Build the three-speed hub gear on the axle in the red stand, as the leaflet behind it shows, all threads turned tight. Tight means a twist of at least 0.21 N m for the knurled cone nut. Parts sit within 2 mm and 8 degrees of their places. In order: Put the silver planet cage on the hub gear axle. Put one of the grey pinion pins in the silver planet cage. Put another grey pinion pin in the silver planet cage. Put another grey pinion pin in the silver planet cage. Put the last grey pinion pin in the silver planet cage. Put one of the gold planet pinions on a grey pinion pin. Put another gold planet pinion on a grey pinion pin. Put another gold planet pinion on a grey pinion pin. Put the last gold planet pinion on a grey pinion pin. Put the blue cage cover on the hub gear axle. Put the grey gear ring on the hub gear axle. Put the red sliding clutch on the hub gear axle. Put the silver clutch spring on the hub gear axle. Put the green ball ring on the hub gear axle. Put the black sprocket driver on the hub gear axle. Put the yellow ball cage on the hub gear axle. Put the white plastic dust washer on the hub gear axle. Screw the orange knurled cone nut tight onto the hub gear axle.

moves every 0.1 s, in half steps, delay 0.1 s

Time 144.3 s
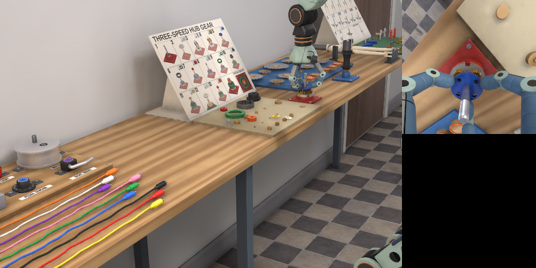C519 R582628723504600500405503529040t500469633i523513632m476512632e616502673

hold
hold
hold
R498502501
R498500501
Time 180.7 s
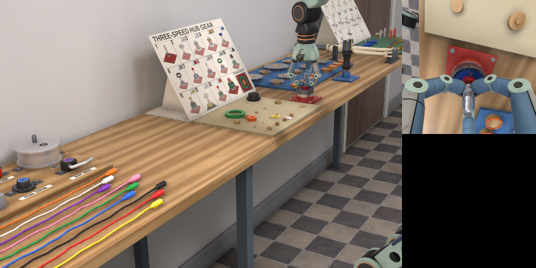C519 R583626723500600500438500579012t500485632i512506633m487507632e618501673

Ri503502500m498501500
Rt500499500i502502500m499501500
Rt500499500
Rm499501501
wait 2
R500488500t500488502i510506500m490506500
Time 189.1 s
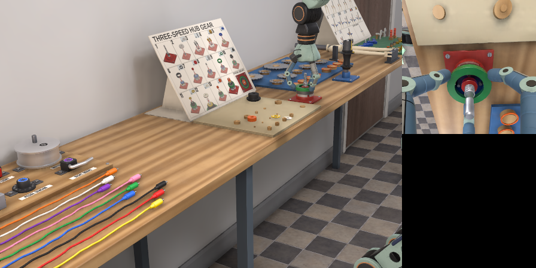C519 R583626723500600500461500592061t500462644i534519644m467519644e618501673

Rt500497503i503502503m497502503
Rt500496502i504502502m496502502
hold
Rt500497500i502501500m497502500
Rt500497500i502502500
Rt500497500i502502500
Ri502501500m498501500
Rt500498500
hold
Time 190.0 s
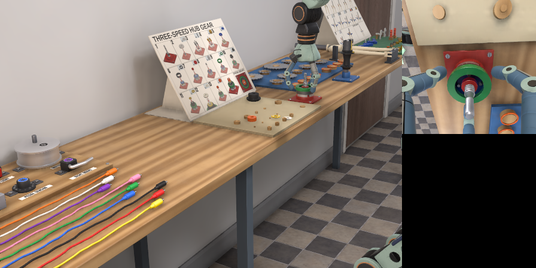C519 R583626723500600500461500592076t500454646i540523646m460523646e618501673

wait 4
R498488501
R494474500
R470460498
R441454498t500505498i495497496m505497497
R410466498t500511493i490494489m510494490
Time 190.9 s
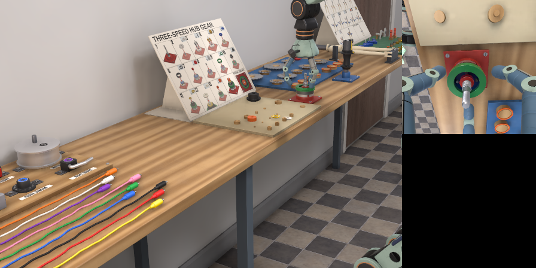C519 R580621723500600500461500592077t500453646i540523646m460523646e618499671

R387484498t500513488i488493487m512493487
R377504499t500510493i498499500m502499500
R383518497t500503499i496498500m504498500
R398528497t500498500i498499496m503499496
R418534498t500499497i498499494m502499494
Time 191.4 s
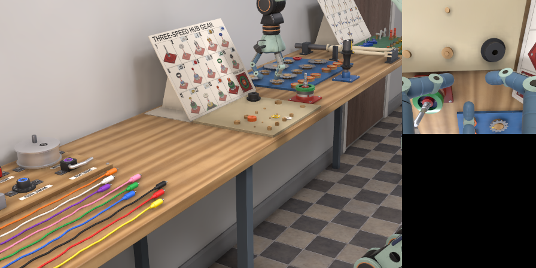C519 R551618722501600499461501592051t500468637i530517639m470517639e605510671

R448532500t500502495i499500496m501500496
R475526501t500502499i499499500m501499500
R494514500t500500499i500500499m500500499
R498504501t500500501i498499499m503498499
Rt500501499i500500499m500500499
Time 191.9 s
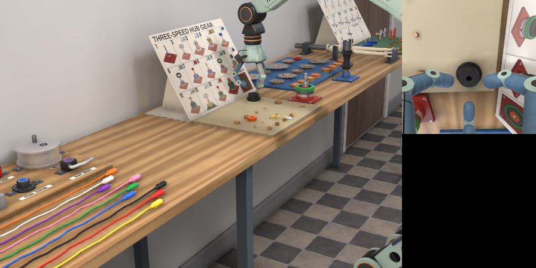C519 R538625722501600500461501592046t500468634i526515633m474515633e597521673

Ri501500500
R502504499
R502516499
R500530500
R501536502
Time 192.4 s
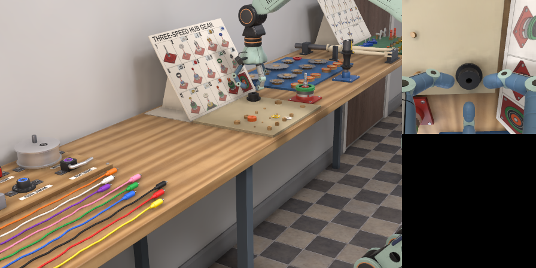C519 R538629722501600500461501592045t500469633i527515632m474515632e596522674

R501534502
R500524500
R500514500t500504500i496498501m504498501
R500506500
R500504500t500504500i496498500m504498500
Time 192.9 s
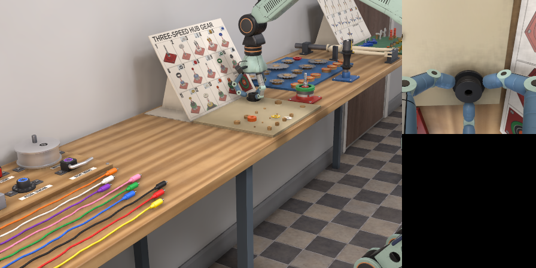C519 R538635722500600500461500592042t500471633i525514633m475514633e595525675

Rt500505500i495498500m505497500
Rt500505500i495498500m505497500
Rt500499500i495497500m502499500
Rt500501498i496497497m504497497
Rt500505496i492495494m508495494
Rt500507496i491495494m510495494
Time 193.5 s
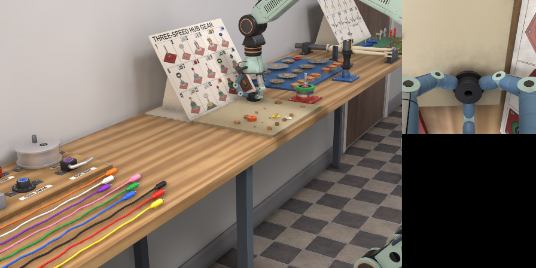C519 R538635722500600500461500592033t500474633i521512633m479512633e595525675

R500498500t500505498i493497496m508497496
R500488500m507497496
R502474499
R506454498i494496496
R515436500
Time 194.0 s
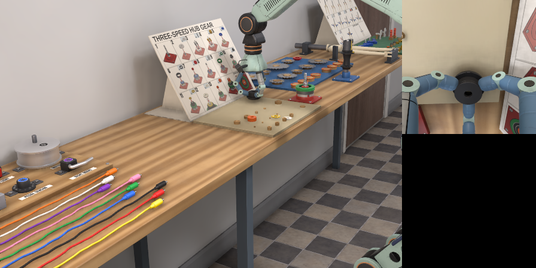C519 R538632722500600500461500592032t500475632i520512632m480511632e595524674

R544426500t500506497i492495495m508496495
R573426502t500507497i491495495m509495495
R594434503t500507496i490495494
R608446501
R613458502
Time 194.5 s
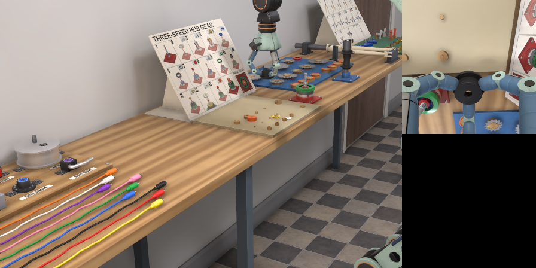C519 R556613722500600500461500592031t500475632i520511632m480511632e611502669

R611470502m510494495
R596488502
R575500502
R546510502
R523516500
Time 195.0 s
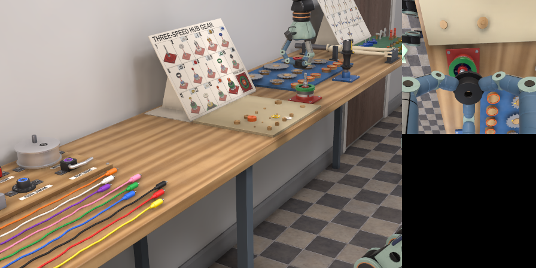C519 R580608723500600500461500592031t500475632i520512632m480511632e622493666

hold
hold
R500500500
hold
hold
R498506501
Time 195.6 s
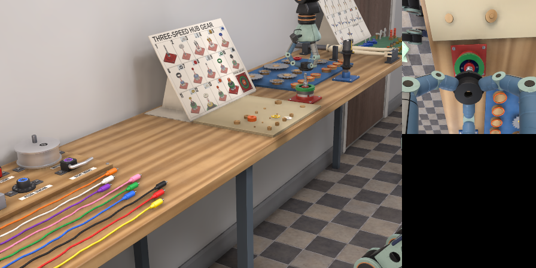C519 R583610723500600500461500592031t500475632i520512632m480511632e623493666

R498514501
R499520502
R500524500
R500530500
R500538500
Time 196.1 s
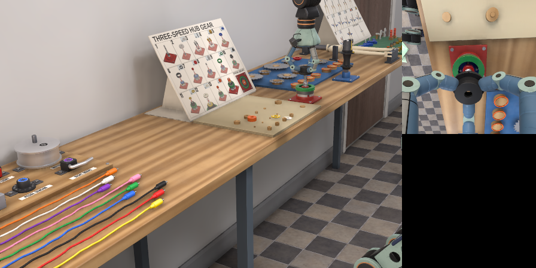C519 R583614723500600500461500592031t500475632i520512632m480511632e621495668

R500536500i491493494m510494494
R500530500
R500522500
R500514500
R500506500
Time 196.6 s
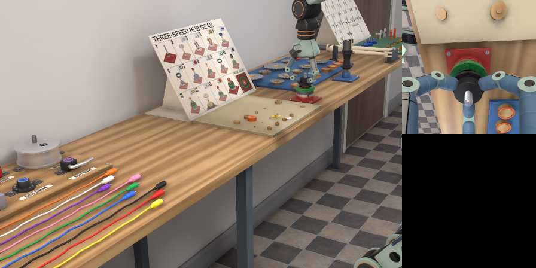C519 R583623723500600500461501592031t500475632i521511632m481511632e619500672

hold
hold
R502500499
R502502499499500498500
R500504500
R500506500
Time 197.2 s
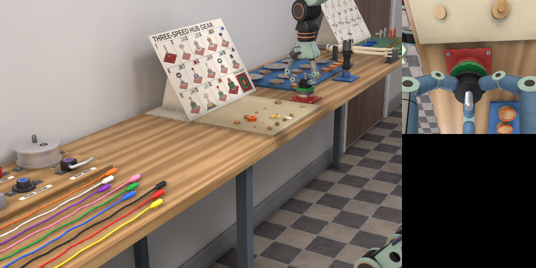C519 R583625723501600499461501592031t500475632i521511632m481511632e618500672

R500504500
R500502500
hold
hold
R500500500t500505498i492496496m507495496
Rt500502499i497499499m502498499
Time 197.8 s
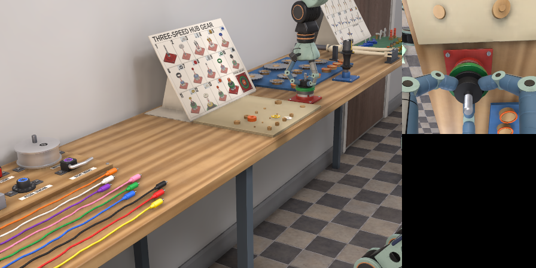C519 R583625723501600499461501592031t500475632i521511632m481511632e618501672

Rt500499500i501500500m499501500
Rt500497500i503501500m498502500
Rt500495501i504502500m496502500
Rt500496500
Rt500499500m497502500
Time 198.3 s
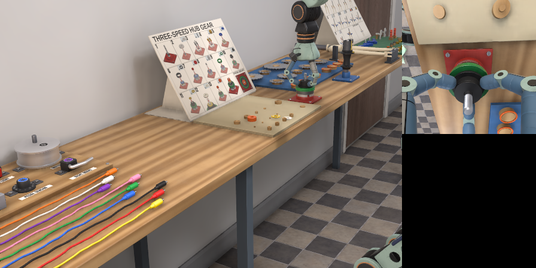C519 R583625723501600499461501592039t500471633i524513632m477513632e618501673

Ri501502500m498502500
hold
hold
R500486500
R500470500
R496448495
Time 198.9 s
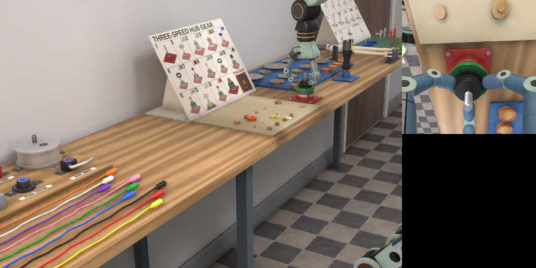C519 R583623723501600499461501592043t500470632i526515632m474515633e618500672

R489432482498504501500t500501500
R473440454500510500500t500504500i497498499m503498499
R456458425500518500500t500502500i498499500m502499500
R443482408500522500500t500503499i496498498m504497498
R440506403500524500500t500499500i500500501m500500501
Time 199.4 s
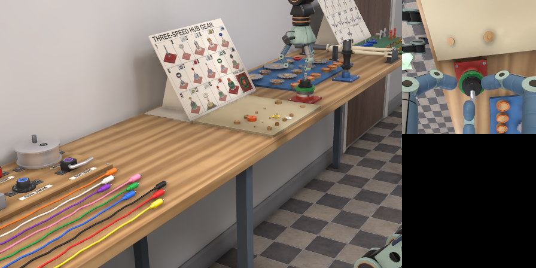C519 R574609708501600500472500596037t500473632i523513632m477513632e620491659

R439522399500526500500t500500501i500500501m500500501
R440532403500526500500
R442540404499524502500
R443546408499524502500
R452548424499520502500
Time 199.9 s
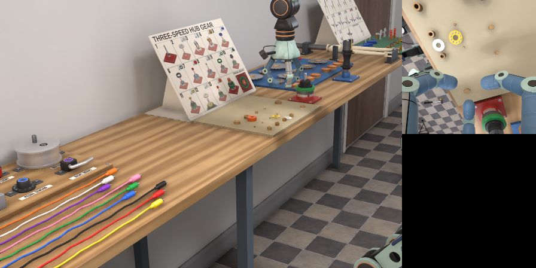C519 R557618681501600500496500600037t500473633i523513633m477513633e610493652

R462548440499514502500
R477540461500508500500
R488528480500504500500
R496514493
R499504498
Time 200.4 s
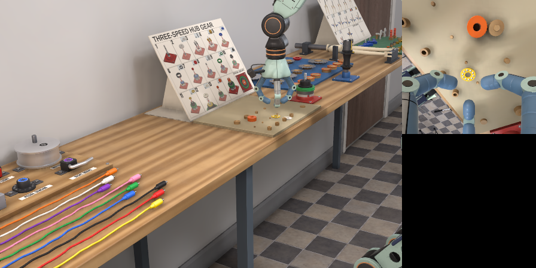C519 R551627672501600500503500600037t500473633i523513633m477513633e603497650

hold
hold
R500516500
R500530500
R500536500
R500534500
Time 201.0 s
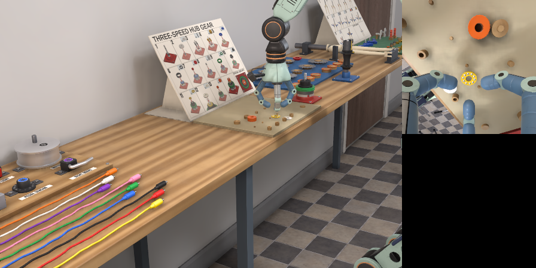C519 R551631671501600500503500600037t500473633i523513633m477513633e601499651

R500524500
R500516500t500505500i496497500m505497500
R500508500
R500504500t500505500i496498500m505497500
Rt500503500i495498500m505497500
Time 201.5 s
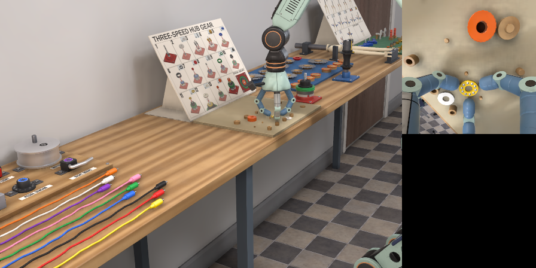C519 R551637671501600500503500600029t500478633i520511633m481511633e598503653

Rt500503500i495498500m505497500
Rt500503500i496497500m505497500
Rt500500498i498499498m502499498
Rt500502497i496497496m505497496
hold
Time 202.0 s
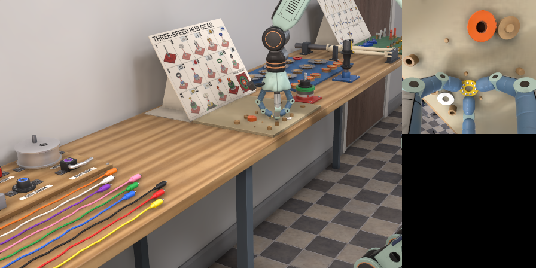C519 R551637671500600500503500600022t500480632i517510633m484509633e598503653

R500500500i497498498m504498498
R500490500i496498498m504498498
R500476500
R502452501
R507432510
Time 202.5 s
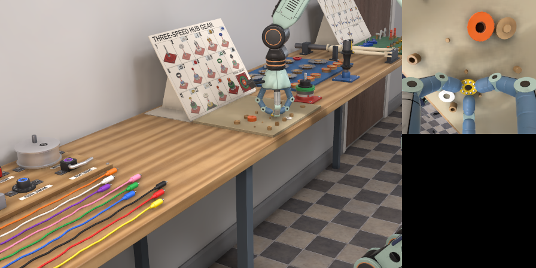C519 R551634671500600500503500600021t500480632i516509632m485509632e600501652

R522418535
R538420562
R550432582
R557450594
R561464601
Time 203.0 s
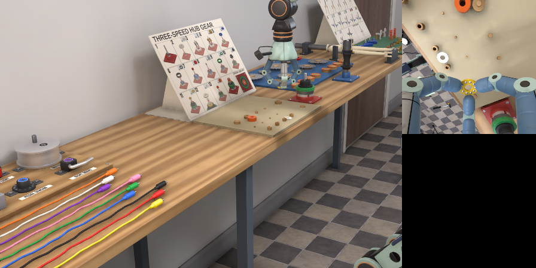C519 R561613687500600500503500600021t500480632i516509632m485509632e616490653

R564476603m503497497
R564486603
R561494601
R553506587
R540516568
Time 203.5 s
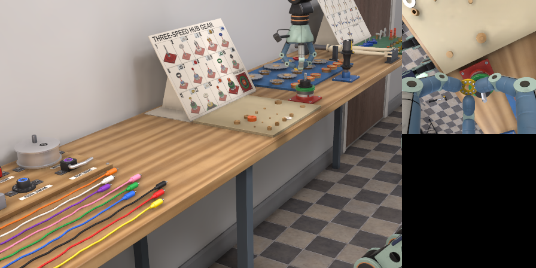C519 R577608712500600500503500600021t500480632i516509632m485508632e622491661

R524518541
R512518522
R504512507
hold
hold
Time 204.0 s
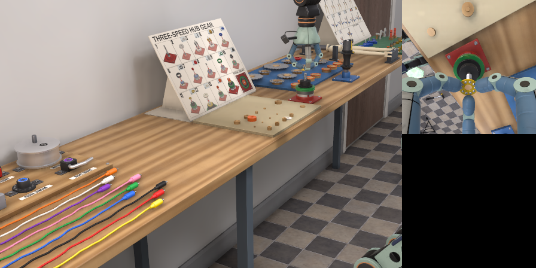C519 R583612723500600500503500600021t500480632i516509632m485508632e622494667

hold
R501506502499500498500
R501514504498500499500
R499520502498500499500
R501522502
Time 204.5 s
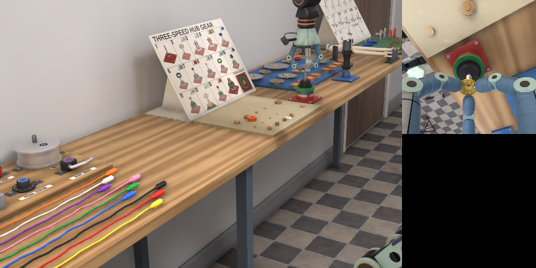C519 R583614723501600499503501600021t500480632i516509632m485508632e621495668

R500526500
R500526500
R500520500
R500514500
R500508500
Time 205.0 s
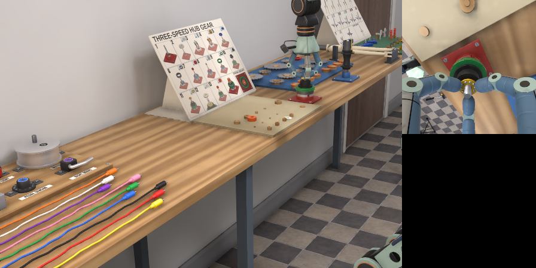C519 R583620723502600499503501600021t500479632i516509632m485508632e619498671

R500502500i497497498m503497498
hold
hold
Rm502498499
Rt500501500i499500500m501500500
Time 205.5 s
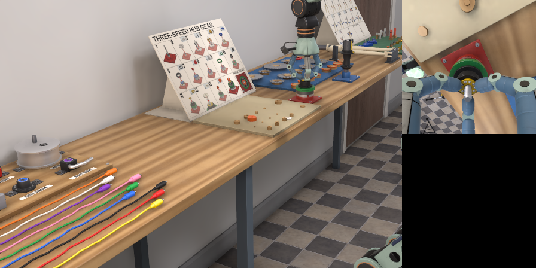C519 R583621723502600499503501600021t500479632i516508632m485507632e619499671

Rt500499500i501501500m499501500
Rt500496500i503502500m497502500
Rt500495500i504503500m496503500
Rt500497500i504503500m495504500
Ri503502501m496503501
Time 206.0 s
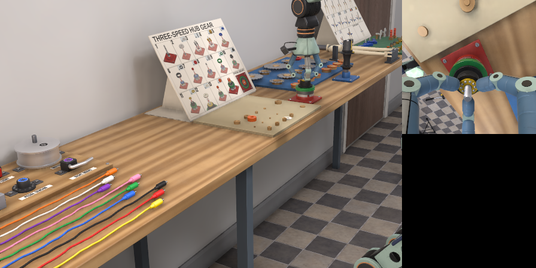C519 R583621723502600499503501600029t500475632i519510632m482510632e619499671

hold
hold
Ri500501500
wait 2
R499486498
R498472494500498500500t500499500i501500500m499501500
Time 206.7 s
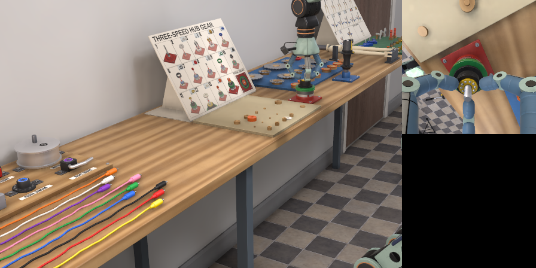C519 R583621723502600499503501600033t500475632i521513632m479512633e619499671

R491462474500490500500
R480460450500478500500
R469470426500466500500
R462484407500456500500
R460496401499450502500
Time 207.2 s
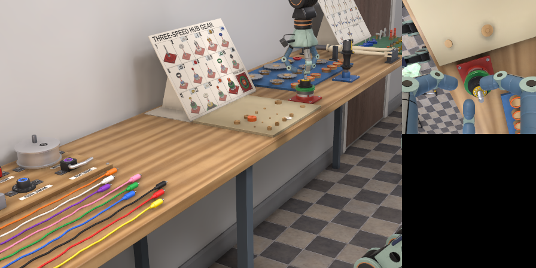C519 R577612707501600500478500598035t500474632i522513633m478513633e621491660

R460506401499450502500
R461516403500450500500
R461522403500450500500
R461528405498452501500
R462536409498454501500
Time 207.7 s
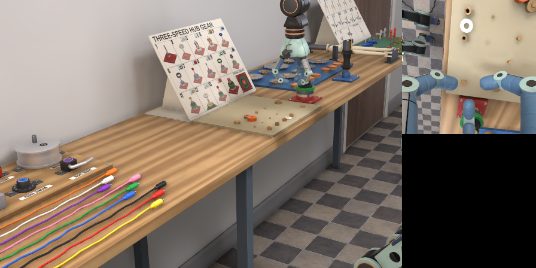C519 R566615683501600501439500579035t500474632i522513633m478513633e618489652

R468544424498462501500
R475548439499472502500
R485542463499484502500
R496532485
R499518496
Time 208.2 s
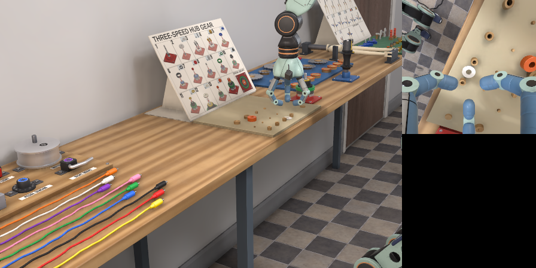C519 R560627667500600500420500560035t500474632i522513633m478513633e609493648

R499506498500500500500
R500500500
hold
R500502500t500501501i499500500m501500500
R500514500t500503499i496498498m504498498
R500528500t500501500i499500500m501500500
